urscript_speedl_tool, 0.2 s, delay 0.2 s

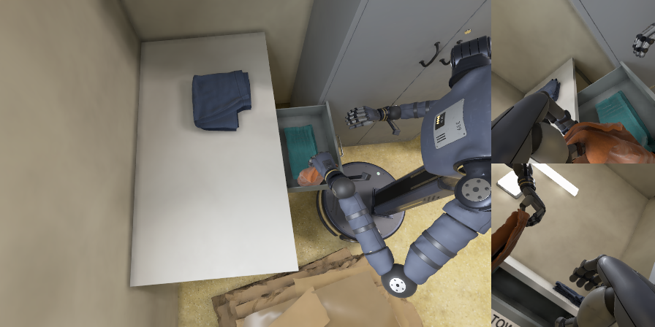R 473 1182 607, -86 48 -18, -47 -88 -10, 57, tips 15 11 125, 21 83 125, 4 83 126, -13 83 121, -28 85 109. L 278 1062 371, -9 97 23, 24 24 -94, 6, tips 14 -27 123, 21 -48 125, 4 -48 126, -13 -47 122, -28 -49 109. Base. Camera 2025, -2 94 33, 100 2 0

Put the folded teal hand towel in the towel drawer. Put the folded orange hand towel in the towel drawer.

speedl(in_tool([-0.002, -0.005, -0.002, 0.00, 0.00, 0.00]), a=5) # right
rq_move(104) # right
set_thumb([0.000, 0.000, 0.000]) # right
set_index([0.000, 0.000, 0.000]) # right
set_middle([0.000, 0.000, 0.000]) # right
set_ring([0.000, 0.000, 0.000]) # right
set_little([0.000, 0.000, 0.000]) # right
speedl(in_tool([0.000, 0.000, 0.000, 0.00, 0.00, 0.00]), a=5) # left
rq_move(255) # left
set_thumb([0.000, 0.000, 0.000]) # left
set_index([0.000, 0.000, 0.000]) # left
set_middle([0.000, 0.000, 0.000]) # left
set_ring([0.000, 0.000, 0.000]) # left
set_little([0.000, 0.000, 0.000]) # left
set_base([0.000, 0.000, 0.00])
